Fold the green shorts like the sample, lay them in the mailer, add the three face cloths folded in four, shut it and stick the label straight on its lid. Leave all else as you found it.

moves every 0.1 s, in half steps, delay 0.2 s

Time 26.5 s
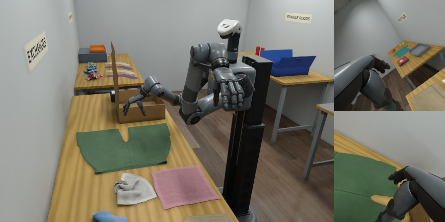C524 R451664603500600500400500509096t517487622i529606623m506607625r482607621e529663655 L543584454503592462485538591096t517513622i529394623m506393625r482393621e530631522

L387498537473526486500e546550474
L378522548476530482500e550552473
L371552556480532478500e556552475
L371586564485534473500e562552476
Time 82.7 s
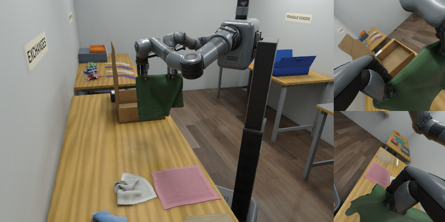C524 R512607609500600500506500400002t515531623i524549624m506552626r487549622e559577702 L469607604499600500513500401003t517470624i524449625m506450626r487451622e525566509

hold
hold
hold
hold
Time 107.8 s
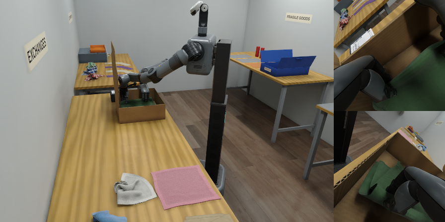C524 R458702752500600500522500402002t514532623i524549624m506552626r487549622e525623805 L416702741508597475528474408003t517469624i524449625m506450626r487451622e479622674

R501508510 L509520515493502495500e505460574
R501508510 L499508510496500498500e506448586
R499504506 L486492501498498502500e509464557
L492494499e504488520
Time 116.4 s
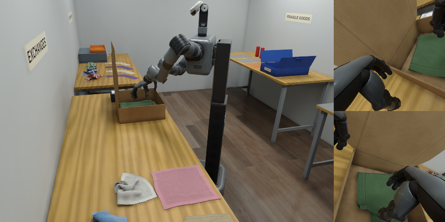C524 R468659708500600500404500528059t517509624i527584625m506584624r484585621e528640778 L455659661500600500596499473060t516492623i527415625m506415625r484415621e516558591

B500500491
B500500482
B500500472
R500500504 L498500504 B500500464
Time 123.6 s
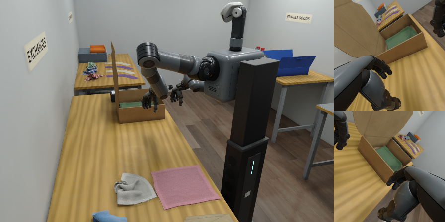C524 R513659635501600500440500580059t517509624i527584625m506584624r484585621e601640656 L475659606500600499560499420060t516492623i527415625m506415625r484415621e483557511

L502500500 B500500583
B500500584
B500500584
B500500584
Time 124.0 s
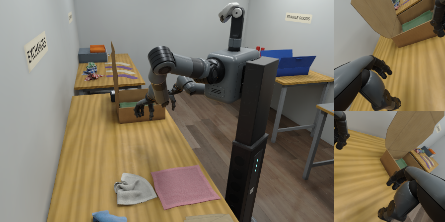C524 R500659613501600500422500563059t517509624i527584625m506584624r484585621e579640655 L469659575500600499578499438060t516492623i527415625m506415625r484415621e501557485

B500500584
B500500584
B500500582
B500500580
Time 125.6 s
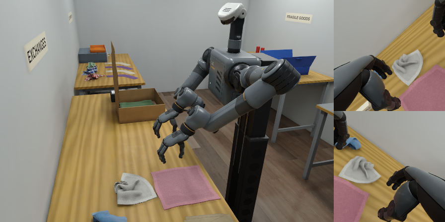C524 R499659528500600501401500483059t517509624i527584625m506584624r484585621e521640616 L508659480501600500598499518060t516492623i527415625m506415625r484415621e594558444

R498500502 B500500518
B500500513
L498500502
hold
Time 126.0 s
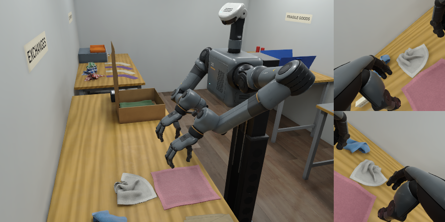C524 R502659521500600501403500476059t517509624i527584625m506584624r484585621e519640612 L514659474501600500597499524060t516492623i527415625m506415625r484415621e602558444

hold
R508534503t500502500i500499500m500499500r500499500 L509534505t500498500m500501500r500501500 B500500500
R518568504t500506500i500495500m500495500r500495500 L519568506t500494500i500504500m500505500r500505500
R522580504 L525580506
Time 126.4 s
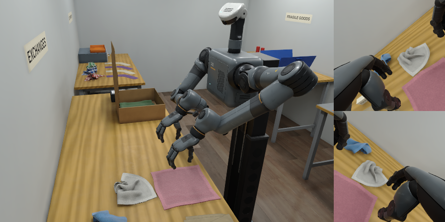C524 R503660521500600500403500476059t517509624i527584625m506584624r484585621e519640613 L514660474500600500597500525060t516492623i527415625m506415625r484415621e603563442

R522578504t500505500i500495500m500495500r500495500 L525578506t500495500i500505500m500505500r500505500
R521578506t500506500i500496500m500499500e514510519 L523578510t500499500i500501500m500501500
R521578506498498500500t500501500i500498500m500499500e512508517 L521578510t501494500i500503500m500502500
R519578506t500505500i500497500m500498500e515508513 L521578510t500499500m500501500r500501500
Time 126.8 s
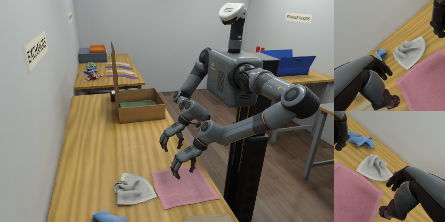C524 R508678522500600501403500476048t517515624i526579625m506579624r485579621e524644617 L520678475501600500597499525049t516486623i527420625m506421625r484420621e609584441

R521580506t500499500i500501500m500499500e519510510 L523578510t500496500i500503500m500502500
R522578504i500501500e519510506 L523578508t500501500i500501500m500501500
R520572504e516510503 L521572506500500502500
R512544503 L513544505m500499500
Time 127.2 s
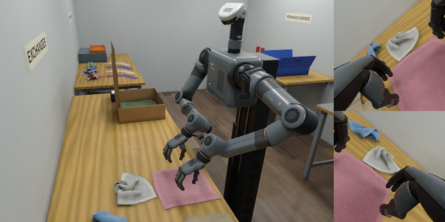C524 R512695523500600500403500475043t517518624i526577625m506578624r485579621e527646619 L524695478501600500597499525044t517483623i526423625m506422625r485422621e613600445

Rt500499500 L504514504
R500500500
hold
hold
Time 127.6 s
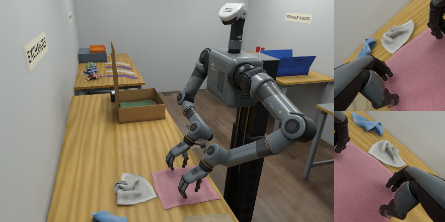C524 R514703524500600500403500475045t517516624i526578625m506578624r485579621e529647619 L527703479500600500597500525045t517484623i526423625m506422625r485422621e615605447

hold
L500498498
L498498498
hold
hold
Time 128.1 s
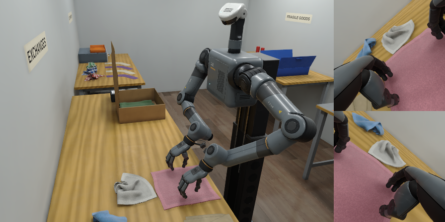C524 R514703524500600500403500475046t517516624i526578625m506578624r485579621e529647619 L526703478500600500597500525045t517484623i526423625m506422625r485422621e615605447

hold
R500512500 L500510500
R500522500 L498522500
R502526500 L498526500
R502526502 L498524498
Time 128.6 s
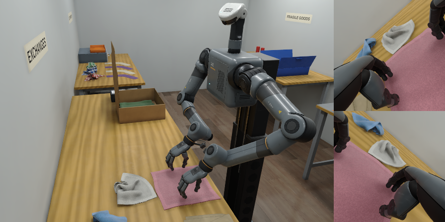C524 R514705524500600500403500475046t517516624i526578625m506578624r485579621e529647619 L526705478500600500597500525045t517484623i526423625m506422625r485422621e615607448

R500522502 L500520498
R500516500 L500516500
R500512500 L502514500
R500512500 L500512500
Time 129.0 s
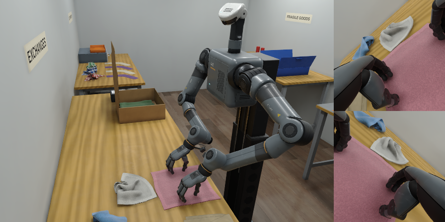C524 R514710524500600500403500475046t517516624i526578625m506578624r485579621e530647619 L526710478500600500597500525045t517484623i526423625m506422625r485422621e615611449

Le494502499
Li500499500
Rm500500501
hold
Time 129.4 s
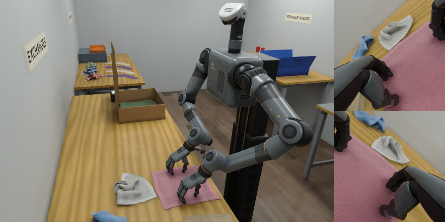C524 R514711524500600500403499475046t517516623i526578625m506578624r485579621e531647618 L526711478499600500597501525045t517484623i526423625m506422624r485422621e614611449

Rt500503500i500497500m500498500r500497500 L502506500t500497500i500503500m500503500r500503500
Rt500505500i500495500m500495500r500495500 Lt500495500i500505500m500505500r500505500
Rr500495500 Lr500505500
Rt500505500i500495500m500495500r500495500 Lt500495500i500505500m500505500r500505500
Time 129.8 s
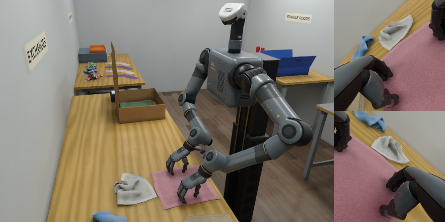C524 R514711524500600500403499475042t516517624i526576625m506576624r485576621e531647618 L526711478499600500597501525042t516483623i526425625m506424624r485424621e614611449

Ri500495500m500496500r500495500 Li500505500m500505500r500505500
Rt500504500i500495500m500496500r500494500 Lt501496500i500505500r500505500
Rt500505500i500495500m500496500r501494500 Lt501496500i499505500m500505500r500505500
Ri500495500m500496500r501494500 Lt501496500i499506500m500504500r500506500
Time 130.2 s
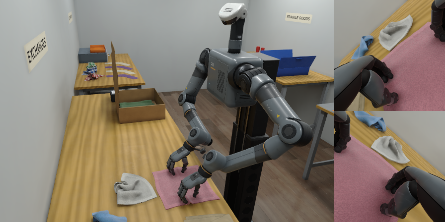C524 R514711523500600500403500475034t516520624i526570625m506570624r485569621e531648618 L526711478499600500597501525033t516480623i526430625m506430624r485431621e614611449

Rt501505500i500495500m500496501r501494500 Lt500495500i499506500m500504500r500505500
Rt501506500i499495500m500496501r501494500 Lt500495500i499506500m500504500r500506500
Rt501506500i499494500m500495500r501494500 Lt500495500i499506499m500504500r500506500
Rt500506500i499494500m500495500r501494500 Lt500495500i499507499m500504500r501506500
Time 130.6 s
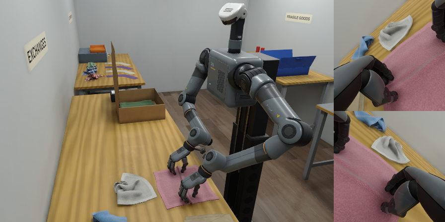C524 R514711523500600500403500475025t516524624i525565625m506566625r486562621e531647618 L526711478499600500597501525024t516476624i525435625m506435624r486437621e614611449

Rt500506500i499494500m500495500r501494500 Lt500495500i499506500m500504500r501506500
Rt500507499i499493499m500495500r501494499 Lt501494500m500504500r501506500
Rt500507499i499493499m500495500r501494499 Lt501494500i500505500m500504501r501506500
Rt500507499i499494499m500495500r501494500 Lt500493500i499506500m500504501r501506499
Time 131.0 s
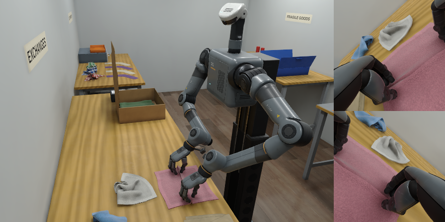C524 R515711523500600499403500475012t517530624i524558625m506559625r487554621e531647618 L526711479499600500597501525014t516472624i524442625m506440624r487445621e614611449

Rt500504500i499494500m500495500 Lt500493499i499507499m500505500r501506499
Rt500501500i499494500m500495500r500497500 Lt500493500i499507499m500506500
Ri499493498m500494499 Lt501497500m500506500
Ri500496499m500494500 Lt501497499i500503499m500506499
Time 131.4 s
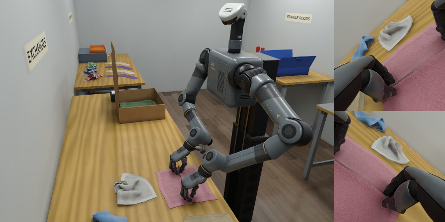C524 R514711523500600499403499475007t516530625i524553626m506555625r487548621e531647618 L526711479499600500597501525006t516468624i524446626m506445625r487452621e614611449

Rm500494499 Lt501495499i500503499
Rt501513497i500495498m500498498 Lt502481494i499511496m500505497
Rt503527492i499487495m500495497 Lt504468488i499518492m500508495
Rt505538485i498480491m500491495 Lt505461482i498523489m500510494
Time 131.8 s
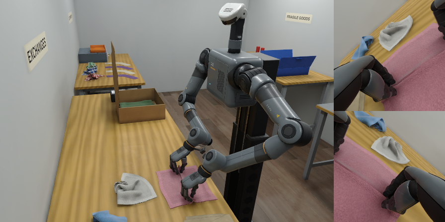C524 R514711523500600499403499475006t516529625i524551625m506551625r487548621e531647618 L525710479499600500597501525003t516467624i524447626m506448625r487453621e614611449

Rt505540482i498479490m500489495
Rt505540482i498480490m500488494
Li498524489m500511494
Rt506541481i498479489 Lt506463482
Rm500488494
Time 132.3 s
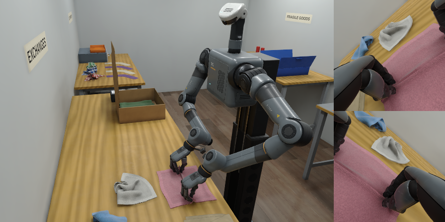C524 R515711523500600499403500475003t516531625i524549624m506552625r487548621e531647618 L525710479499600500597501525001t516465624i524447626m506448625r487452621e614611449

R496506502 L504506498
R496492502 L504494498
R498476502 L502478496t506462482
R498466502e488492505 L500466496
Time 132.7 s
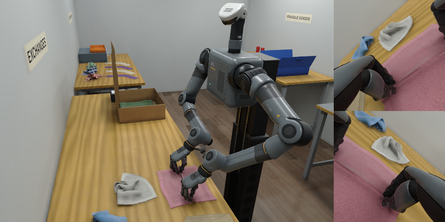C524 R514710523500600500403500475002t516532625i524550625m506552625r487548621e531648619 L526710479500600500597500525000t516465624i524448625m506448625r487452621e615610449

R498462504 L500462498
R500462504 L500462500m500512494
R500462504 L498460498
R494454505 L494452501
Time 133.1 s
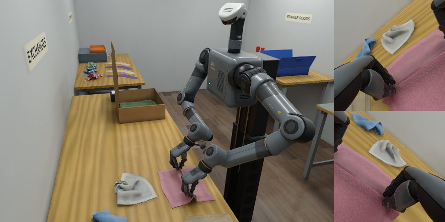C524 R514702524500600500403500475002t516532625i524550625m506552625r487548621e529646620 L526702479500600500597500525000t516464624i524447626m506448625r487452621e614604446

R488444505 L490444503
R487440507e482490506 L488440505
R485442509 L486440505
R487442509 L486440505
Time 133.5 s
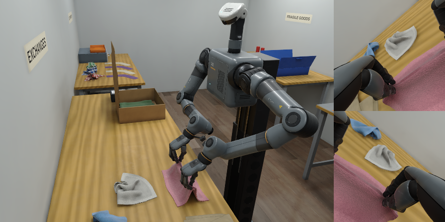C524 R513690524500600500403500475002t516532625i524550625m506552625r487548621e527645621 L524691479500600500597500525000t516465624i524447626m506448625r487453621e613596444

R487442507 L486440505e481446488
R487442507 L486440505
R483444512 L485444507
R468464527500500502500 L470462523498500502500
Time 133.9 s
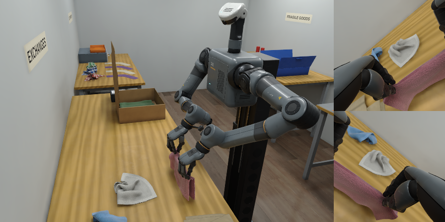C524 R510677526500600500403500475002t516532625i524550625m506552625r487548621e524644621 L521677481500600500597500525000t516465624i524447626m506448625r487453621e609585441

R454484542500500504500e480484544 L453482538498502504500
R446494549498500504500m500487493e481480556 L446492547498502504500
R443496552499500506500e487480559 L444494547498502504500i498524488
R445496551e491480557 L446494549498504504500
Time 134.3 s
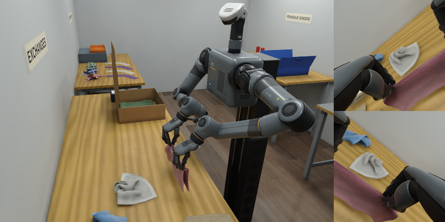C524 R501672534498600499403497475002t516532625i524550625m506552625r487548621e521641629 L512672488497600500597503524000t516464624i524447626m506448625r487452621e605595441

R447496551498500504500e493478557 L446494547496504504500
R444496549499500506500 L446492547497502506500
R445496551499500506500 L446492547499502506500
R445496551499500506500 L444494547498502504500
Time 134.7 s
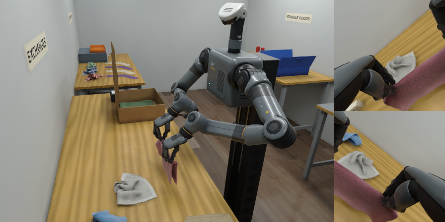C524 R489670544494600498403493475002t516533625i524550625m506552626r487548621e519636641 L500671499494600499597507522000t516464624i524447626m506448625r487452621e595612445

R445496551 L444494547498504504500e436544526
R445496551500500504500 L446494547499504506500e438534526
R445494551499500506500 L446494547499502506500
R445496551499500506500 L446492547499502506500
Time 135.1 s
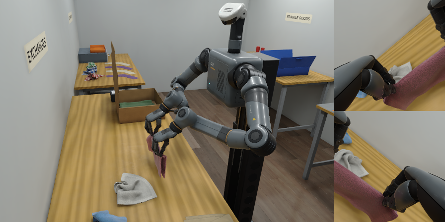C524 R477669555490599497404490475002t516533624i524550625m506552626r487548621e519631652 L488669510490599498598510520000t516464624i524447626m506448625r487452621e581622451

R444498549499500506500e502466542 L446494545499502506500
R446502543499500506500 L445500539497502506500
R445506537499500506500 L447504533497502508500
R447510535499500508500 L448506529499502508500
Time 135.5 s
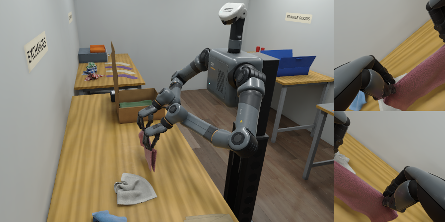C524 R465668565486599496404485475002t516533624i524551625m506552626r487548621e520624661 L476668521486599497597514518000t516464624i524447626m506448625r487452621e569628459

R447510533497502508500 L448506527499500508500
R449510533497502508500 L450508527499500508500e461508530
R447510535499500508500 L448508529499502510500e460504528
R447510535499500508500 L448508529499502510500
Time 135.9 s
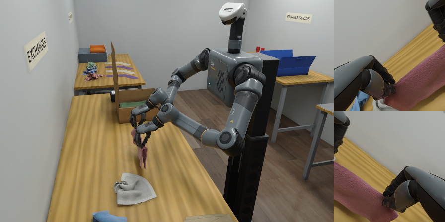C524 R453670572480598494405479476002t516533624i524551625m506553626r487548621e521621664 L465670528480598496596520517000t516463624i524447626m506448626r487452621e560631466

R447510533499500508500 L448508529499500508500
R447510535499500508500 L448506529499500508500
R447510535497500508500e499490506 L448506529499502508500
R449512533497500508500 L448508527497502508500
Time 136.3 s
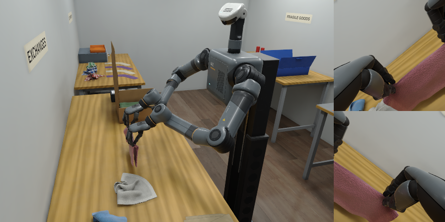C524 R442671579475597494407474475002t516533624i524551625m506553626r487548621e521620666 L453672535474597496595526516000t516463624i524446626m506447626r487452621e552632474

R447512533499500508500 L448508527497500508500
R447510535499500508500 L448508529499500510500
R451508533497500508500 L452506527499502508500
R472508521 L471504515
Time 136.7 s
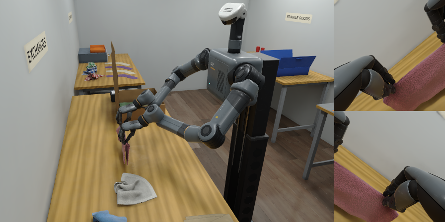C524 R430673586469595492408468476002t516533624i524551625m506553626r487548621e521619667 L442673542469595495594532515000t516463624i524446626m506447626r487452621e545632483

R491504509 L492502503500500502500
hold
L501498494
hold
